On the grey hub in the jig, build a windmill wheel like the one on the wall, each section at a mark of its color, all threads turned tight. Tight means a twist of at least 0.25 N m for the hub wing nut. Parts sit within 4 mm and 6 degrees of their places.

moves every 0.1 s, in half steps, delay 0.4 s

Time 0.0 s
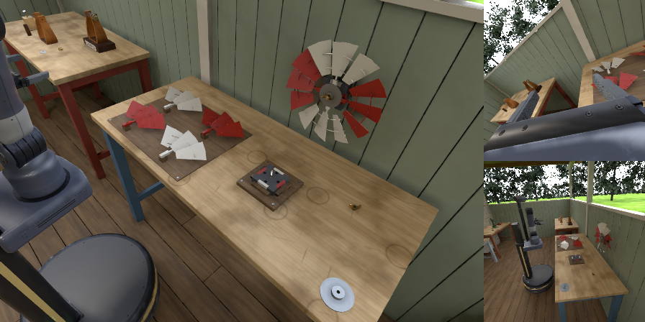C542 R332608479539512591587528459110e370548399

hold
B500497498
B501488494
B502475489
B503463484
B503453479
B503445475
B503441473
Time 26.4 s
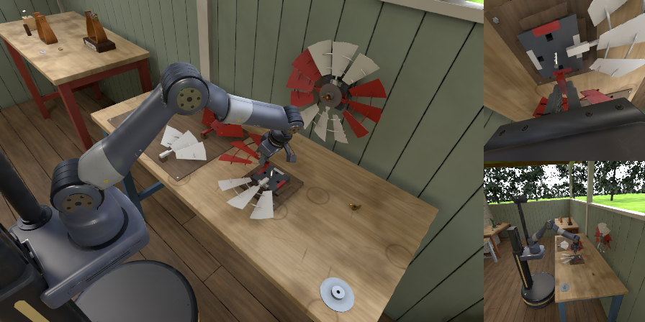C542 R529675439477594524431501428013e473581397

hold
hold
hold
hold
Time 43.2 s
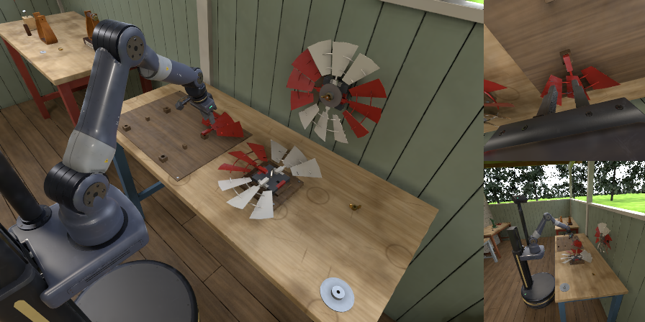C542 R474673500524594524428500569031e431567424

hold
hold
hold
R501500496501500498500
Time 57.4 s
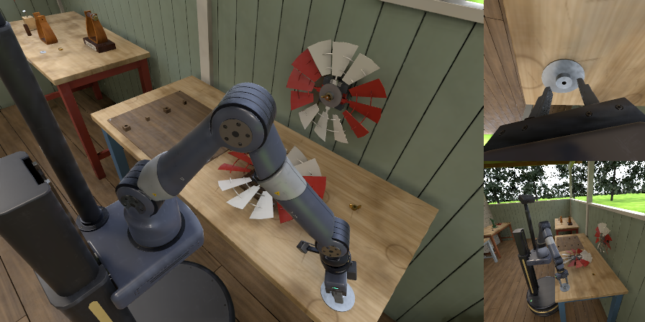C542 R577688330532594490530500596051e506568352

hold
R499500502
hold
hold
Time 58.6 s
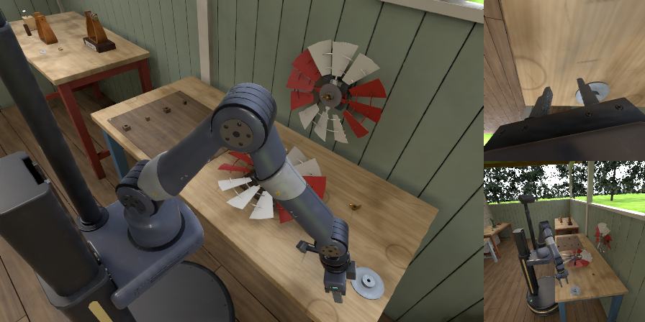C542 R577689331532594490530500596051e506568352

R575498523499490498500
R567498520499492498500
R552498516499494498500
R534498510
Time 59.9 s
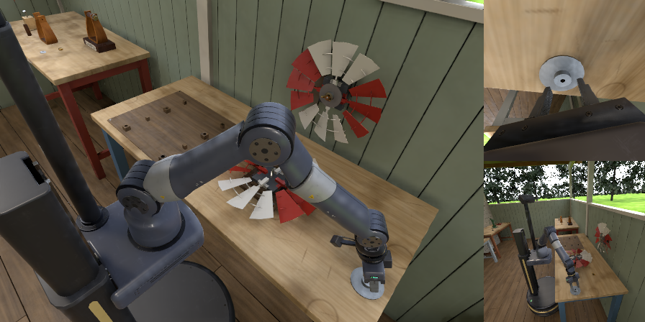C542 R602688338535593492521500598051e518579356

R498508499
R498508499
R498508501
R498508501
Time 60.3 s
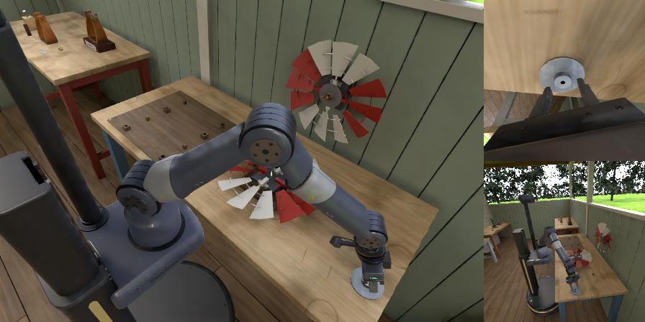C542 R602690338535593492521500598051e518580355

R498506499
hold
hold
hold
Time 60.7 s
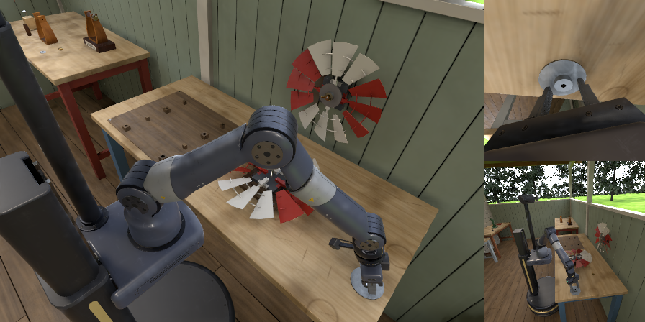C542 R602692338535593492521500598051e519581355

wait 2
R499498502501500498460
R499498502501500498460
R498500501500500500460
R498500499500500500460
hold
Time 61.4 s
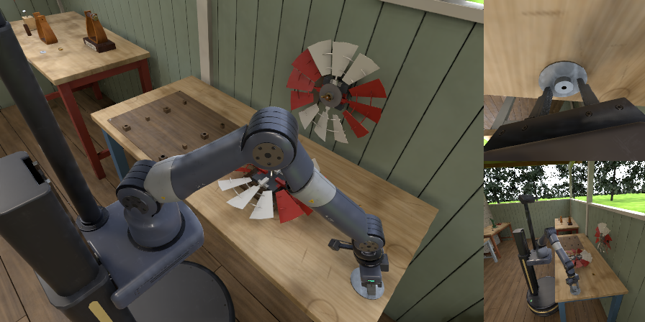C542 R602693338535593492521500598051e519581355

hold
R498488499
R498470501
R496444507500498500500
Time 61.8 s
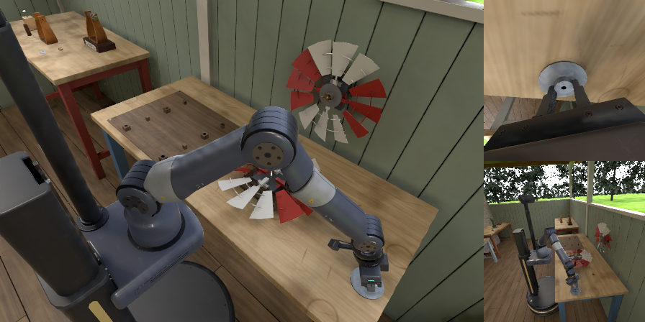C542 R602693338536593493521500598033e519581355

R491418516500494500500
R477408533500488500500
R460414557500480500500
R447436578500476500500
R438458594500474500500
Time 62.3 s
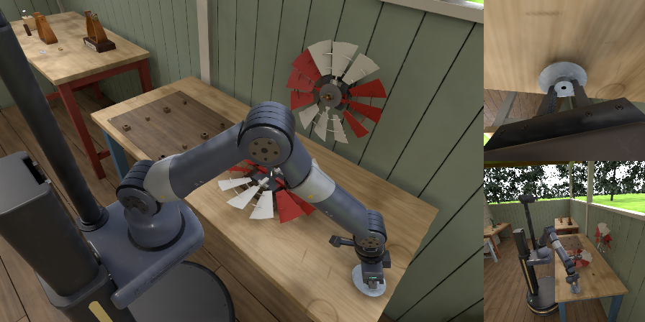C542 R601684339535593493519500598033e514575357

R432480600500474500500
R429490602499474502500
R431496602501474502500
R432496600502474501500
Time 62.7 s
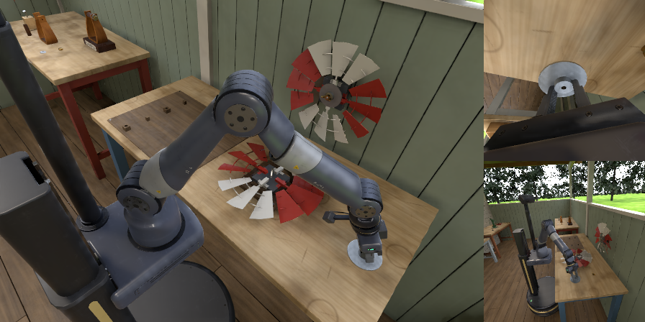C542 R592668353537593498504500600033e501562364

R432496599500474500500
R431496602500474500500
R429496602502474501500
R432496600502474501500
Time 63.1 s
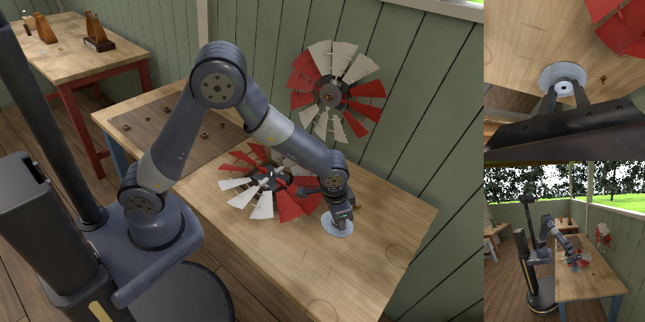C542 R577666375536593505485500599033e491555372

R432498600501474502500
R432498600499474502500
R435498595500476500500
R440500588502480501500
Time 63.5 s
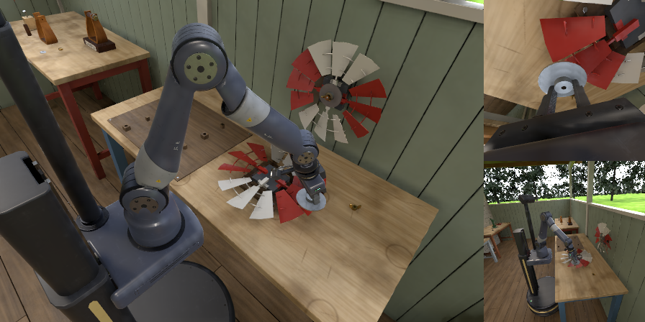C542 R562666397534593512466501594033e482551378

R447502578502486501500
R457506564502492501500
R472512544500496500500
R485516523500498500500
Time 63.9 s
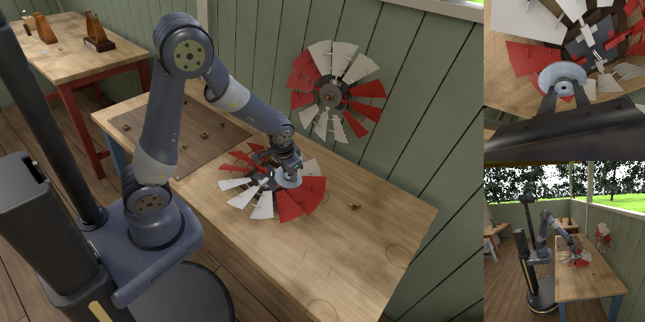C542 R547665419531593517449501586033e475550384

R493514510
hold
hold
hold
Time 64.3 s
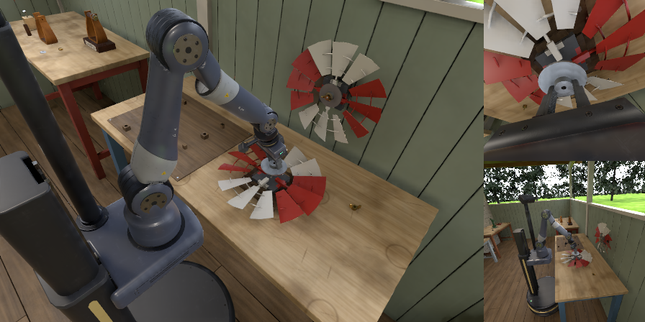C542 R539668431530593519444501583033e474550388

hold
hold
R501500498
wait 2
R499498498
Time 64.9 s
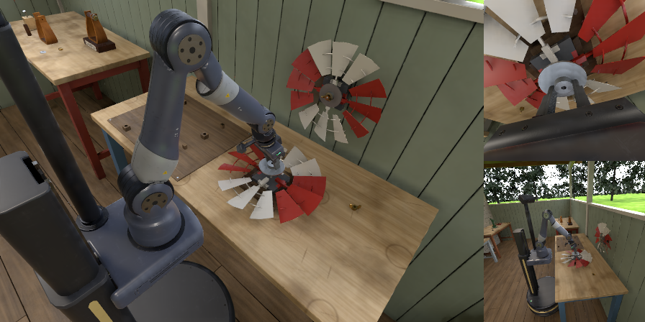C542 R538669432530593520444500583033e475551389

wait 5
R502502499
R504504499
R504506499
R502508499
R501510498
R501510498
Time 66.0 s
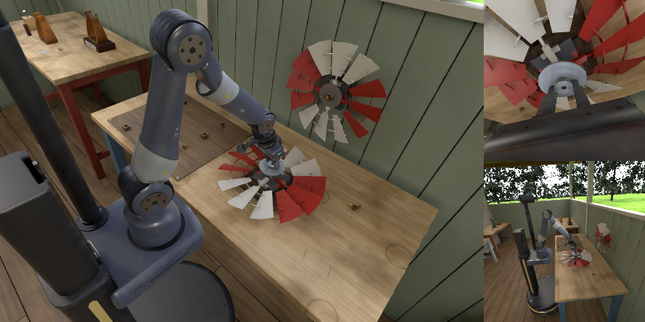C542 R539670432530593520444500583033e476551389

R501510498
R500510500
R498508499
R498508499501498498500
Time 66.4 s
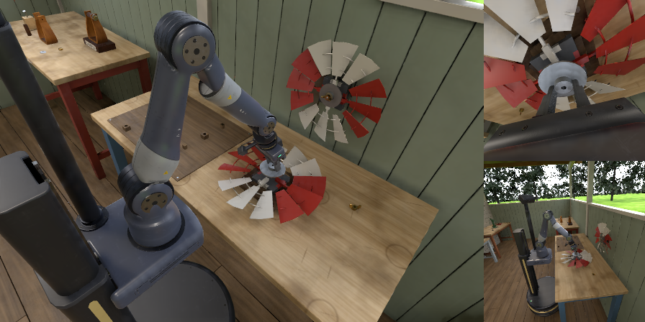C542 R539672432530593520444500583033e477552390

R501510498
R501510498
R501510498
R498510499
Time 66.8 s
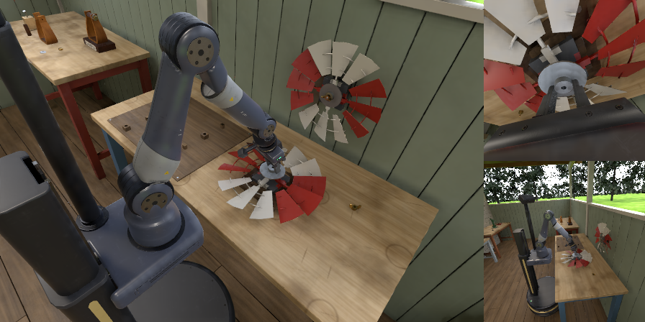C542 R539674432530593520444501583033e479552391

R498508499
R499508498
R501510498
R500510500
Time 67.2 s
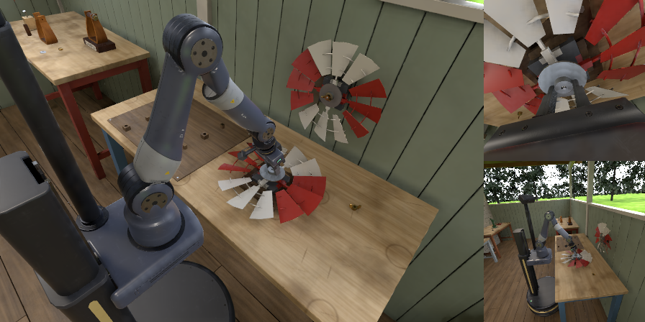C542 R539677432530593520443501582033e481554392

R500506500
hold
hold
R499502498499500502522
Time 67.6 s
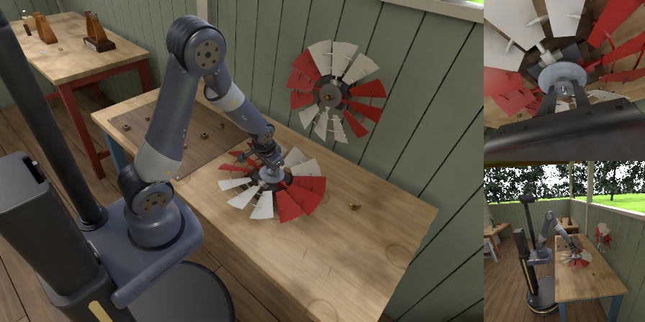C542 R539679432530593520443501582033e482554393

R498496499
R500480500
R505460497
R524452489498496501500
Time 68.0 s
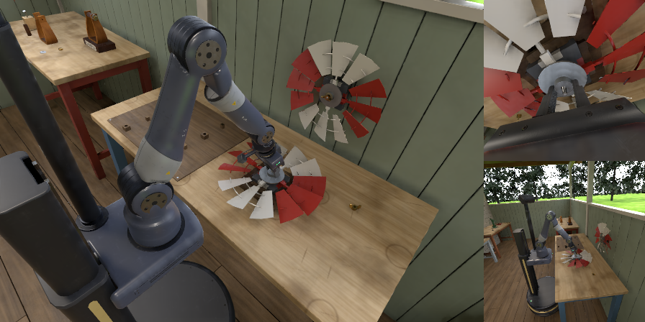C542 R539679432530593520443501582033e482554393

R550454480493490504500
R580472470486478510500
R602494462481466515500
R611510457478460516500
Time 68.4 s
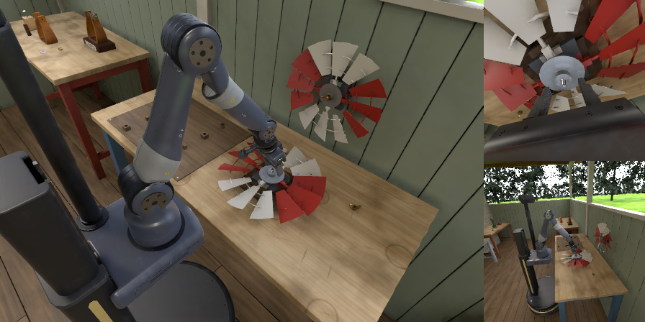C542 R541672431529594520442501582055e479552390

R611514457478460516500
R610516456480458517500
R611516457482458518500
R613516457488458513500
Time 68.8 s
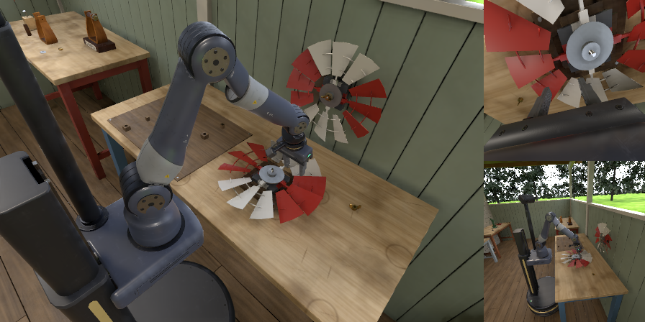C542 R562669423516598512425504566055e492559390

R613520459494458506500
R603526463498460501500
R591534469498466499500
R568542477501476498500
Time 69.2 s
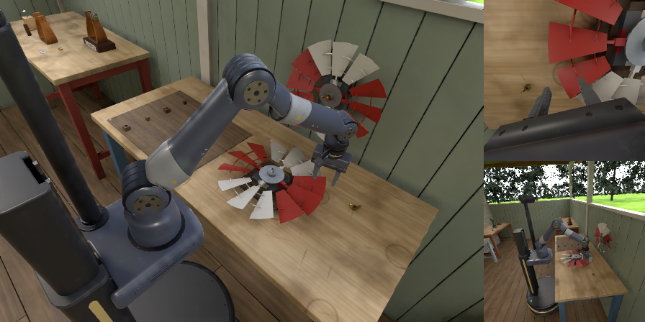C542 R587673414501600501408500539055e514577391

R544544486501486496500
R523536494
R507526498501498498500
R500514500
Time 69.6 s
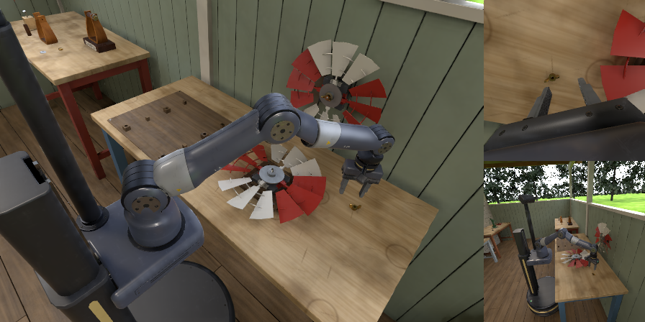C542 R606681407499600500401499514055e528597389

R500502500
hold
hold
hold
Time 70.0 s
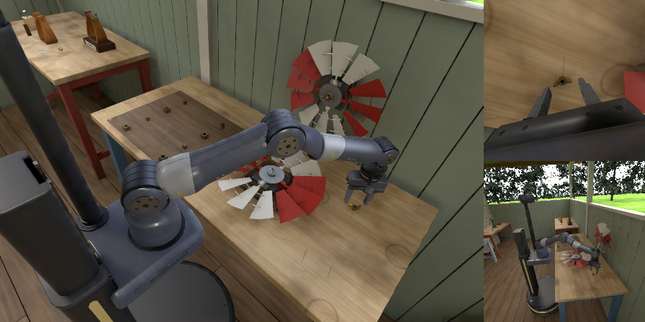C542 R610688406500600500401500511055e531604388

hold
R496496501
hold
hold
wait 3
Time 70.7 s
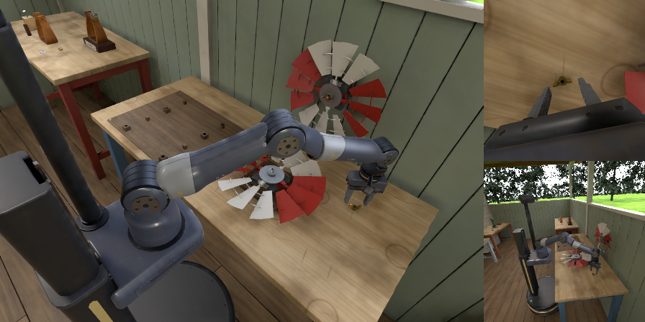C542 R609688406500600500401500511055e531603388

hold
R499500498
R502502494500502500500
R502504494
R502506494500502500500
R501506496499502498500
R499508498
R498508499500502500500
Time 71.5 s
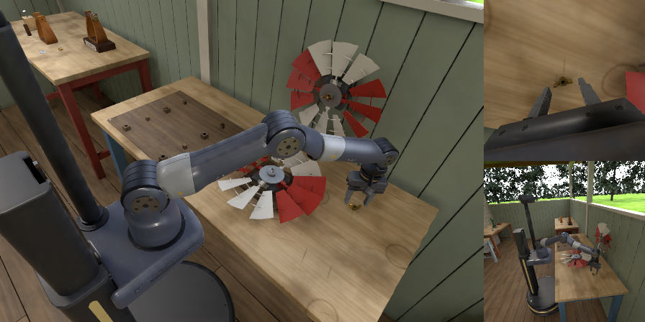C542 R610688406500600500401500512055e531604388

R498508499
R498508499
R498506499
R498508499
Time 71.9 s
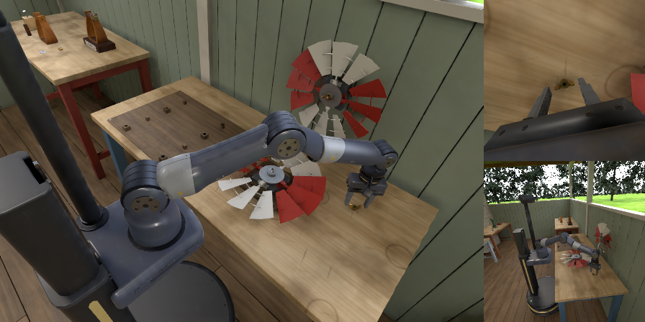C542 R610690405500600500401500514055e531605388

R498508499
R498508499
R498506499
R498506499
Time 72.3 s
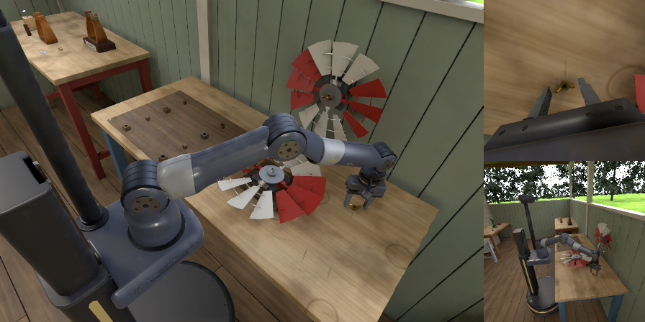C542 R610693405500600500401500514055e532606388

R498504499
R498502499
R498504499
hold
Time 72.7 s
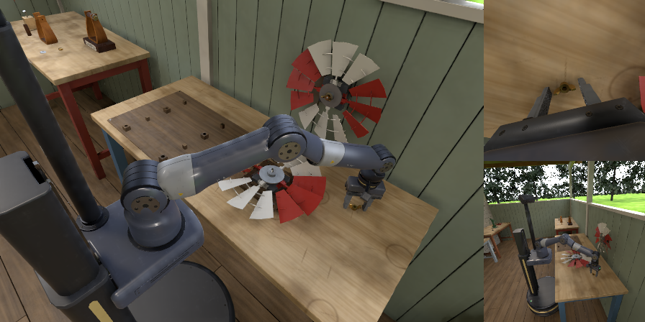C542 R610695405500600500401500514055e532607388

R498498499
hold
hold
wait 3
R498498499500500500460
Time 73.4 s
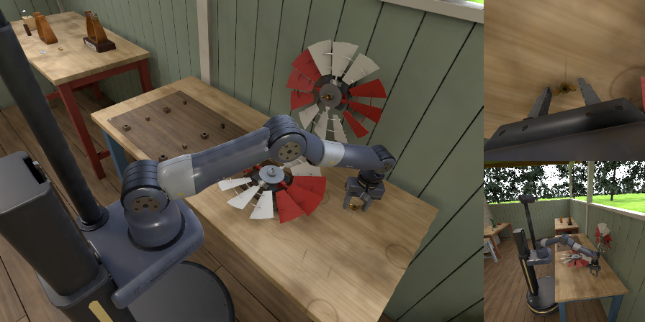C542 R610695405500600500401500514055e532607388

R498498499500500500460
R498498499500500500460
R498498499500500500460
R496498499500500500490
R496498499500500500490
R498494499500500500490
R498478499
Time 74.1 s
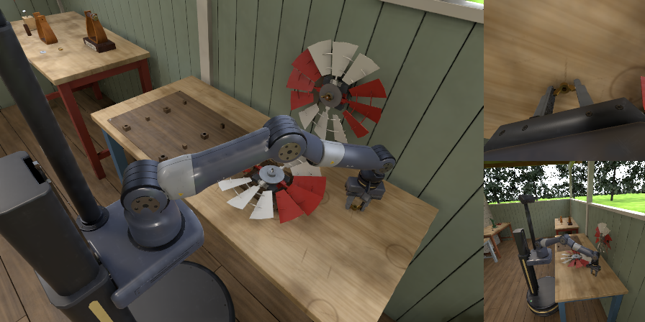C542 R610695405500600500401500514039e532608388

R496454501501494498500
R486426504501478498500
R474410509500458500500
R451412516499438502500
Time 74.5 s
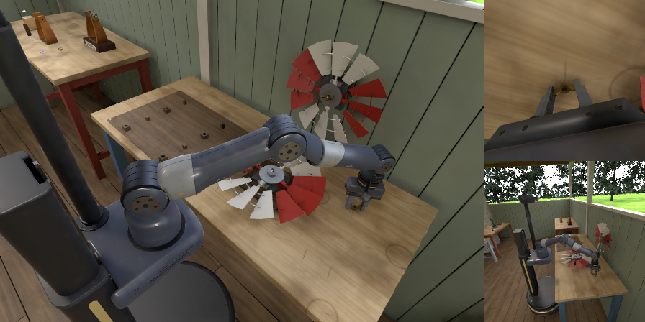C542 R610694405500600500401500514039e532606388

R430426525499422502500
R413448530500416500500
R404470533500416500500
R397482536499416502500
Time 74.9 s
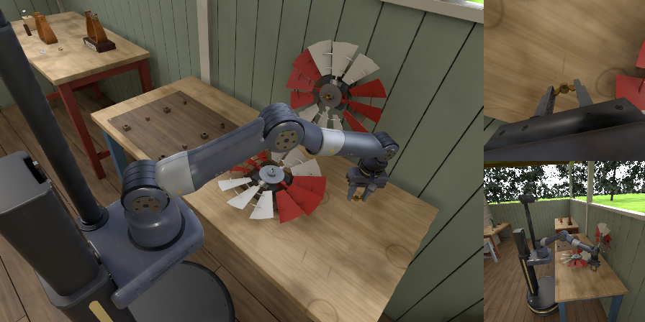C542 R606678407501600500400501491039e525592389

R398490534499416502500
R398494534502414501500
R397496536502414501500
R397496536499416502500
